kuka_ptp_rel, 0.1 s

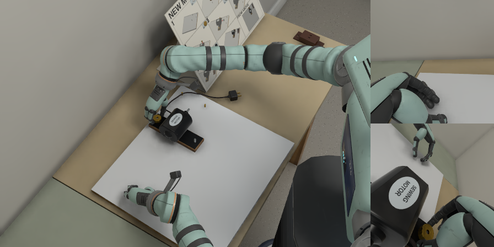R joints 39 44 -18 72 95 -78 -22, 573 -305 47, 0 0 -100, 64 77 0, 15, tips 13 20 105, 13 58 106, 5 37 64. L joints 58 20 -63 71 32 -42 105, 585 -68 33, 6 -62 -78, -100 -8 -2, 20, tips 12 -23 104, 17 -55 105, 3 -56 105. Torso joints 223. Base. Camera 392 618 1336, 6 -58 -82, -99 -10 0

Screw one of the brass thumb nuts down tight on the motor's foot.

R: GRIP(13.5)
R: SET_thumb({thumb_x -5.2, thumb_y 2.7, thumb_z -0.1})
R: SET_index({index_x 5.1, index_y -2.7, index_z -0.1})
L: GRIP(29.8)
